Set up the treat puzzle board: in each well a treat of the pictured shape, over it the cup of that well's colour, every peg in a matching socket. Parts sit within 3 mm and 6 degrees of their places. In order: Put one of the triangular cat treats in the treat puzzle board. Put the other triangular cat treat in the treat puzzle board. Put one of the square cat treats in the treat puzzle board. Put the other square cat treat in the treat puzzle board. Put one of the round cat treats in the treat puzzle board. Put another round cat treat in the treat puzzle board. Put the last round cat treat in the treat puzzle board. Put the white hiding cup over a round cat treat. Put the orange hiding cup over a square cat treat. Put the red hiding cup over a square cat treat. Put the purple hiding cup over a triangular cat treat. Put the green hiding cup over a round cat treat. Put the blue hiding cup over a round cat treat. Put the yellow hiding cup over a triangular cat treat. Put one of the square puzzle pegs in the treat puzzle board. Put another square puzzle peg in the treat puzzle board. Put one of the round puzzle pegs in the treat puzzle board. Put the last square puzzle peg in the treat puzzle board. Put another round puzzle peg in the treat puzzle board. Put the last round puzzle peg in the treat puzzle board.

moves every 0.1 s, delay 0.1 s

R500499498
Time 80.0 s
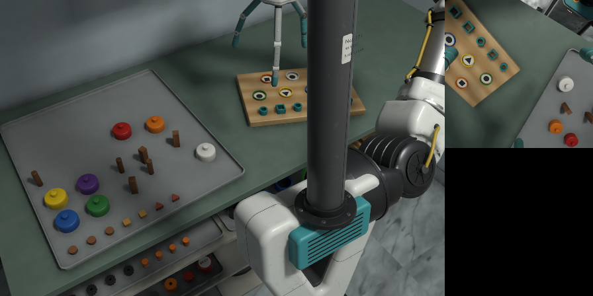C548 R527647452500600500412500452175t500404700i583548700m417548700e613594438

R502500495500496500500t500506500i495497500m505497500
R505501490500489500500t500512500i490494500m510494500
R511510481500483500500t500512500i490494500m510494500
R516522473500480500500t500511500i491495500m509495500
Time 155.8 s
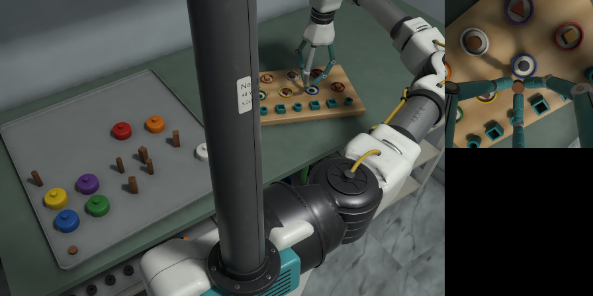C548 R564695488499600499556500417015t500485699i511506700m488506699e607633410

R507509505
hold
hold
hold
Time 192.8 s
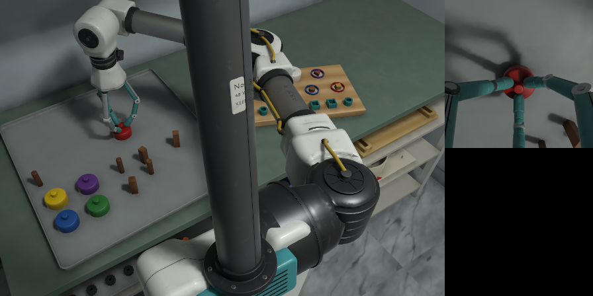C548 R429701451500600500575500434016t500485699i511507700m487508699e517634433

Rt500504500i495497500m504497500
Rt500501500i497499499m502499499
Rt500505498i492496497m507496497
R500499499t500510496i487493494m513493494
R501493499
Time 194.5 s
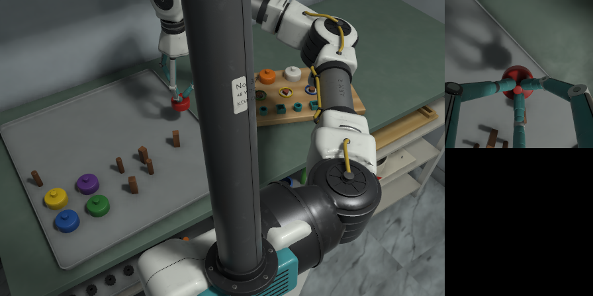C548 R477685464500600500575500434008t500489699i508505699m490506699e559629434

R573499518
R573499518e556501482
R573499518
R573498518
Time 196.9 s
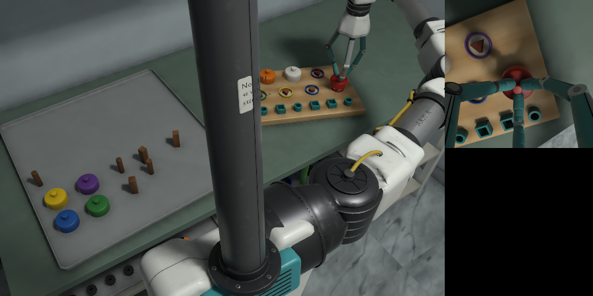C548 R586693493500600500575500434008t500488699i508504699m490506699e610633407

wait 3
R499497498
hold
hold
R499498499
hold
hold
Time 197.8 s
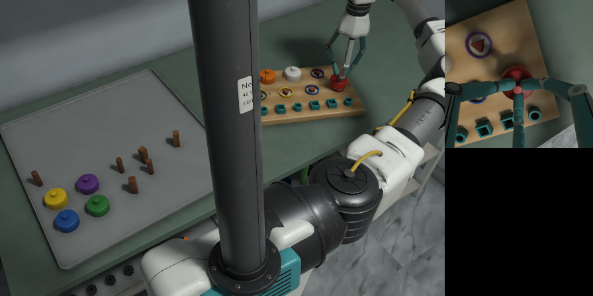C548 R586693493500600500575500434008t500488699i508504699m490506699e610633407

hold
R500498498499500500500e497498502
R500498498498500500500e494498506
R500499499497500499500e492498507
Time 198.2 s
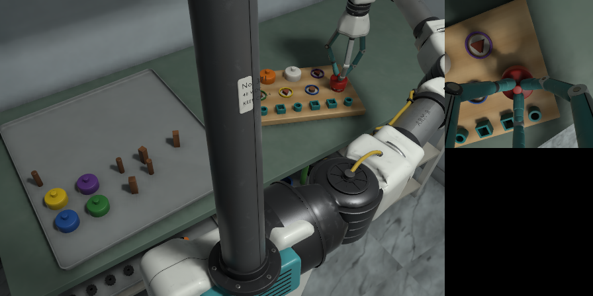C548 R586693493500600499575499434008t500488699i508504699m490506699e610633407

R500501499e493500506
R500504499e495500505
R500505498500500500500
R499505498
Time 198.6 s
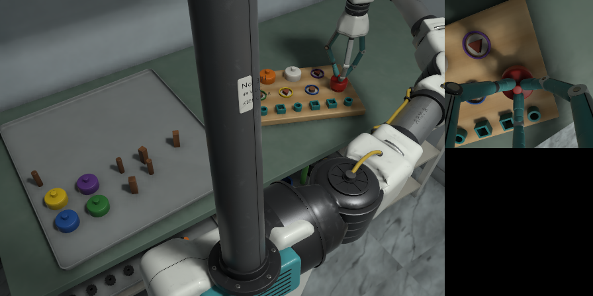C548 R586694493501600497575497434008t500488699i508504699m490506699e608632408

R499505498
R500505498t500504499i495496498m506496498
Rt500501500i500500501m501500500
Rt500499500i501501500m499501500
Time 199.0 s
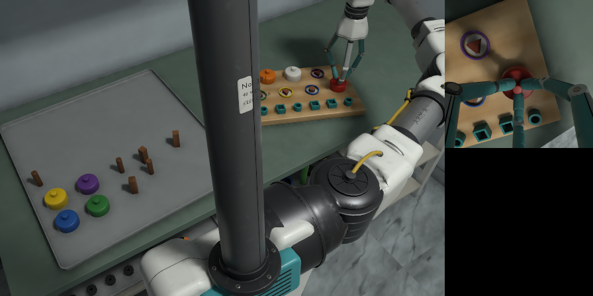C548 R586696493501600497575498434010t500488699i508504700m489506699e609633408

Rt500498500i501501500m499501500
Ri502501499m498501499
Rt500497500i502501500m498501500
Ri503502500m498501500
Ri505503500m498501500
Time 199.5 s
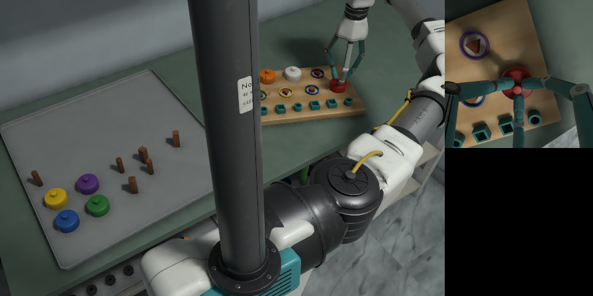C548 R586696493501600497575498434015t500485699i510506699m487508699e609633408

Rt500499500
hold
hold
hold
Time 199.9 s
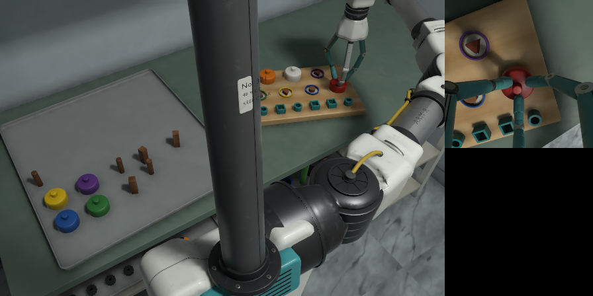C548 R586696493501600497575498434021t500483699i515509699m485508699e609633408

R498492498
R494485496t500497500i502501500m498501500
R480481489
R464482480
R448486472
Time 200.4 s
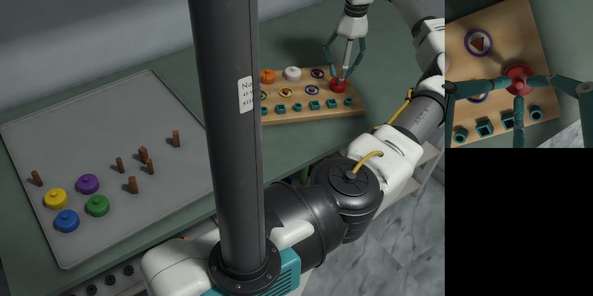C548 R583692491501600498575498434025t500481699i517510699m484509699e609632408

R439490467
R434494464
R432497463
R432498463
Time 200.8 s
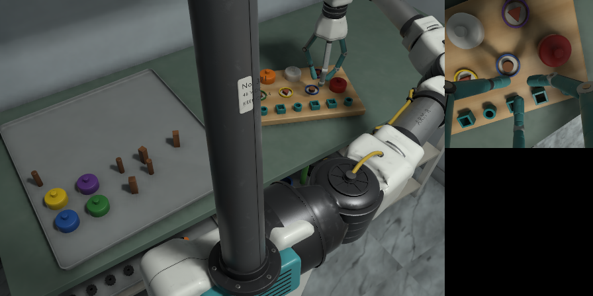C548 R564690482501600498575498434026t500480699i517510699m483509699e609632408

R432498463500500501500
R431498463e486499513
R432498462e480498517
R432498463e477498519
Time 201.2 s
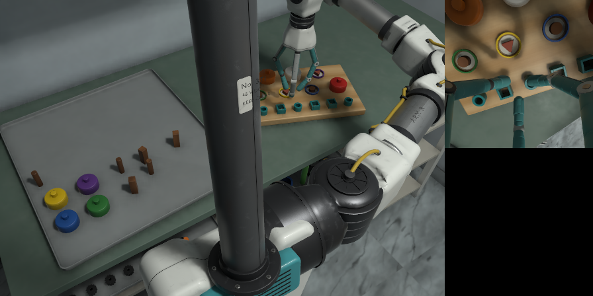C548 R545690472501600498575498434026t500480699i517510699m483509699e606633411

R432498463e473499521
R432499463e470499522
R431499463
R432498462
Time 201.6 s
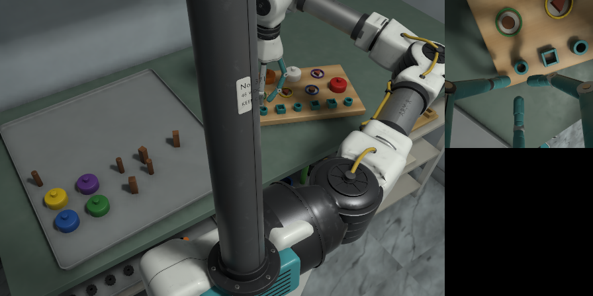C548 R520690459501600498575498434026t500480699i517510699m483509699e595632419

R432499463
R432499463
R432499463
R432498463501500501500e448497521
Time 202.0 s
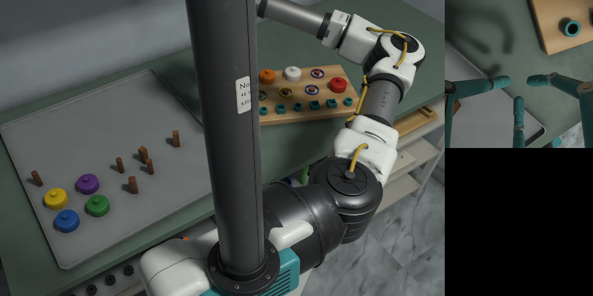C548 R498690448501600498575498434026t500480699i517510699m483509699e580632428

R432498463e445496519
R432498463e443495516
R432498462
R432499462
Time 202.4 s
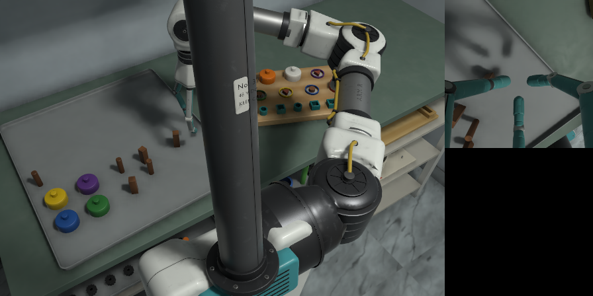C548 R479689438500600499575499434026t500480699i517510699m483509699e566630433

R433500463
R433500463
R432499463
R432499463
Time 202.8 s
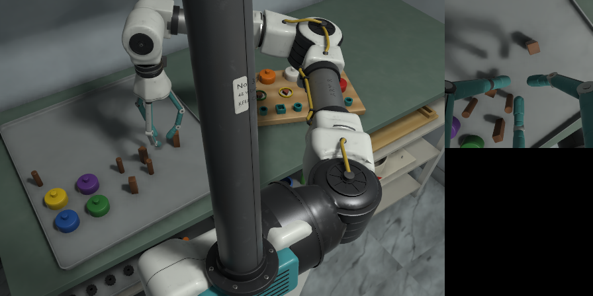C548 R454689426500600499575499434026t500480699i517510699m483509699e538629436

R432499463
R433500463
R434502464501500501500
R441503467
